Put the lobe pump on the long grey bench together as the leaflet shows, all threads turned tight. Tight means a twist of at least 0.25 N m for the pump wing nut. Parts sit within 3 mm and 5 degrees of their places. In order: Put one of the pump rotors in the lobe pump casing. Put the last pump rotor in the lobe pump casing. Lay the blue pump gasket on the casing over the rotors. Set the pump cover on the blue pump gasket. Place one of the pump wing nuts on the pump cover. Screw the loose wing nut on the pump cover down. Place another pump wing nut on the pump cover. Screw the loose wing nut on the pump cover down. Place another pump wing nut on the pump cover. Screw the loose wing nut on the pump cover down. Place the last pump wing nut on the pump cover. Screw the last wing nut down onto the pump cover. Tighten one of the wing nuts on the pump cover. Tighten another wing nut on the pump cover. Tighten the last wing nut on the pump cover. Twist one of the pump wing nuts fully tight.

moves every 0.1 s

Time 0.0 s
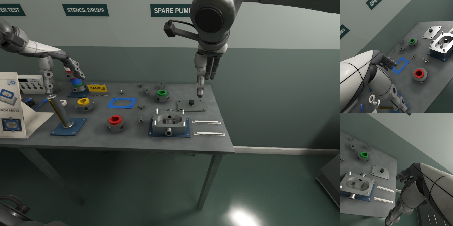C539 R525554353500600500533500594103t509490633i525612635m507613635r489613631e597506294 L412559362500600500467500406103t509510633i525388635m507387635r489387631e357564288 E519539

R501499498 L501499498
R501497499 L501497498
R500493499e499496501 L501493498e500494500
R500488498e499489502 L500488499e500488500
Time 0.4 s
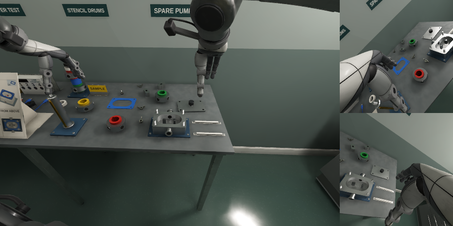C539 R525554354500600500533500594103t509490633i525612635m507613635r489613631e597506294 L412558362500600500467500406103t509510633i525388635m507387635r489387631e357564288 E519539

R500483498e499484502 L500482499e500483500
R501478498e499480501 L501478498e500479501
R501474498e498478500 L501473498e500475501
R501472498e498478500 L501472498e500474501
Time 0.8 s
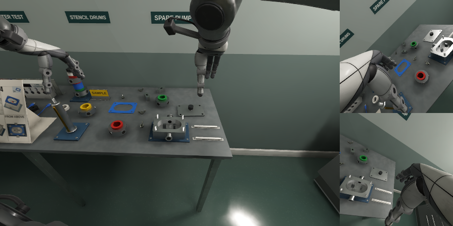C539 R525553353500600500533500594103t509490633i525612635m507613635r489613631e597506294 L412557362500600500467500406103t509510633i525388635m507387635r489387631e357564288 E519539

R501476498e498480501 L501475498e500477501
R501480499e499481502 L501479499e500480500
R501479499e499480502 L500478499e500479500
R500477499e499479501 L500477498e500478500
